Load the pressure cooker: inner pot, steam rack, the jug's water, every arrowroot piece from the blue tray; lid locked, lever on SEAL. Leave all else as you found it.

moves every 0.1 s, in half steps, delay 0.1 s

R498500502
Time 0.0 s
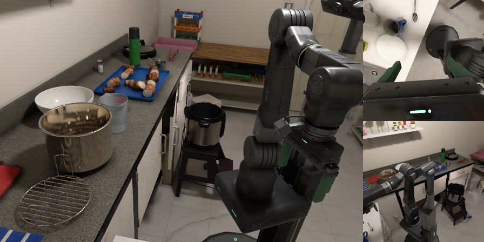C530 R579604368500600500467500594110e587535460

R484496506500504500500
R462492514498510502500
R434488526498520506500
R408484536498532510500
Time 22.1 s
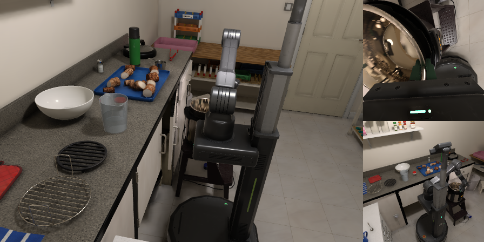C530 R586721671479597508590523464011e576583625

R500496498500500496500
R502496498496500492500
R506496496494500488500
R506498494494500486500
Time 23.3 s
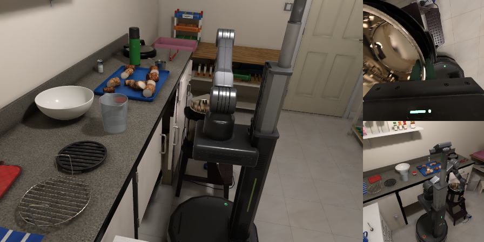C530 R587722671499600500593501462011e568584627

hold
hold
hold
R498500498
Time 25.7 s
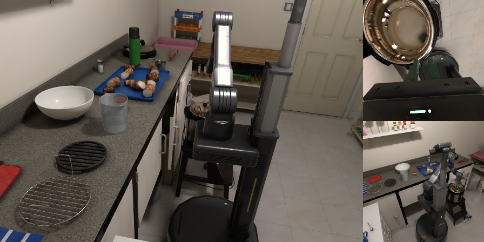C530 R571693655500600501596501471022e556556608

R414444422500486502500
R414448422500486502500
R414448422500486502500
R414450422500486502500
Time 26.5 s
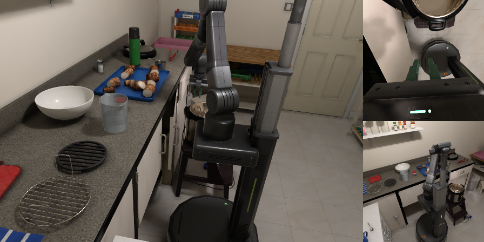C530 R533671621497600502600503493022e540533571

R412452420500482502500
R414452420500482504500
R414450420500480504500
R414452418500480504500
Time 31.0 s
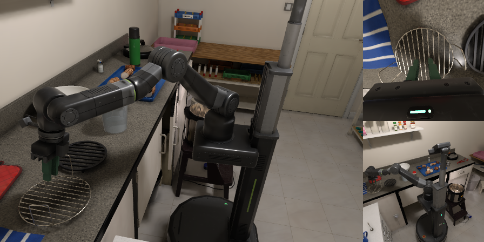C530 R416642403486598486517517597022e498571466

hold
R504498506
R506496506
hold
hold
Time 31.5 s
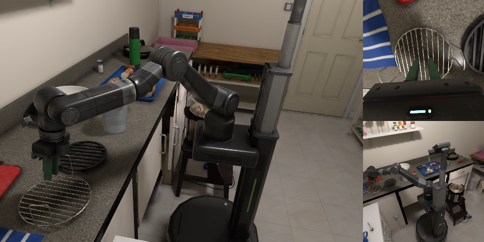C530 R416642403486598485517517597022e498570466

hold
R504516494500498500500
R508534484
R504550482
R498556486
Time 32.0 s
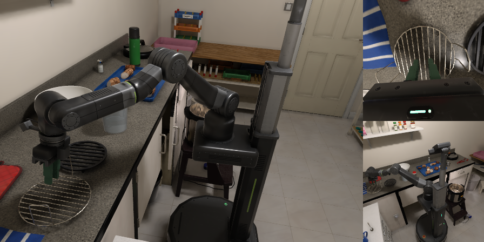C530 R417647401487598486516517597022e497573464

R496552492
R498542494
R498532498
R498524498
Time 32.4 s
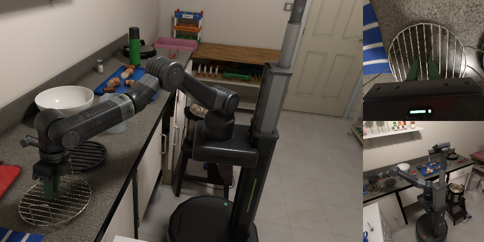C530 R416659399487598486516516597022e495579461

R500512500
hold
hold
R502496502500500500478
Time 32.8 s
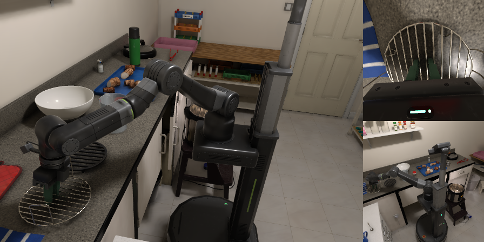C530 R415661398487598485516517597022e495580461

R502498502
hold
hold
hold
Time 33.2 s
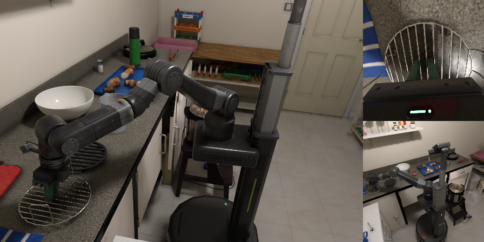C530 R415661398487598486516517597018e495580461

hold
R504468502
R504438506
R512420526
R524418550
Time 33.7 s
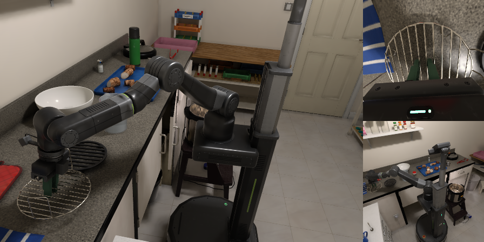C530 R416651400487598486516516597018e497574464

R536416580500498500500
R546422602500498500500
R553430616
R555436620
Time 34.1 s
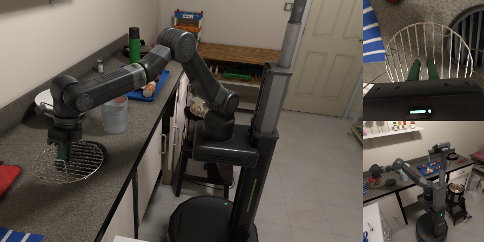C530 R425634421486598485515517597018e507551480

R555442622
R557446622
R557450624502498500500
R557452624
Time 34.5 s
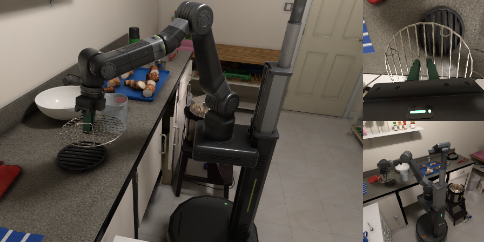C530 R437622448486598485515517597018e522535499

R557456626
R557462626500498498500
R559470628
R559480630
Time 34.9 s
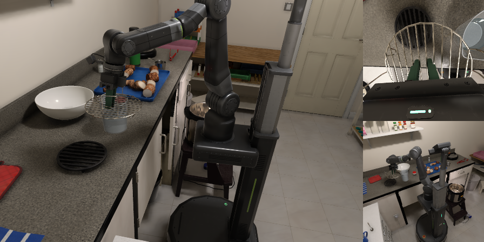C530 R449615476487598484514518598018e538526517

R559488632
R559492632
R561498632502498500500
R561502630
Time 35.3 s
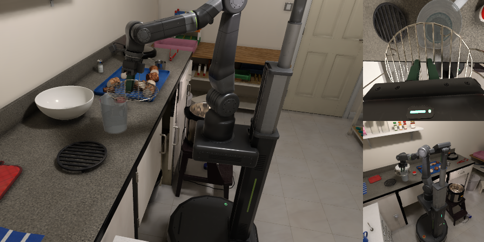C530 R462613504486598484513518598018e556524529

R559506630
R559510630502498498500
R559518628
R559526628
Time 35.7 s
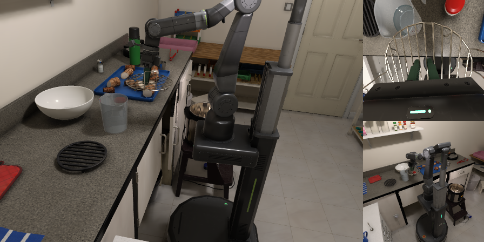C530 R475616533487598484512518598018e568524531

R561534624
R565538622502498500500
R567542620
R567544620
